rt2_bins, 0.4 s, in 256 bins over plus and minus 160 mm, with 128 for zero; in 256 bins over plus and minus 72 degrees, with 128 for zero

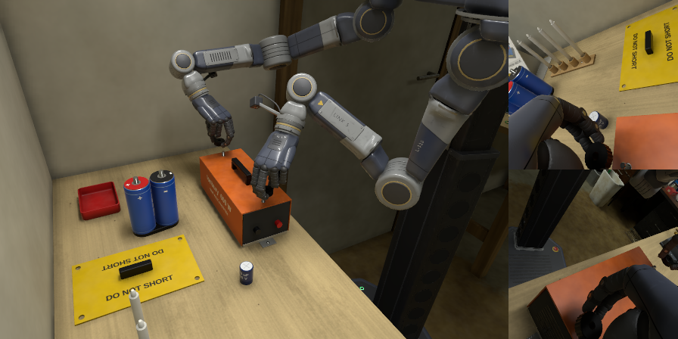R 509 -200 153, 0 0 -100, -75 66 0, 25, tips 14 27 124, 24 67 125, 6 68 125, -10 44 55, -22 42 51. L 419 78 157, 0 0 -100, -64 -77 0, 24, tips 15 -27 124, 24 -67 125, 6 -66 125, -10 -43 56, -22 -41 51. Base. Camera 563 734 611, -15 -85 -51, -99 16 3

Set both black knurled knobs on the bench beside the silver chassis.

0 141 106 130 128 128 70 229 128 128 128 128 128 128 128 128 128 128 128 128 128 128 128 121 163 100 128 128 94 230 128 128 128 128 128 128 128 128 128 128 128 128 128 128 128 128 128 128
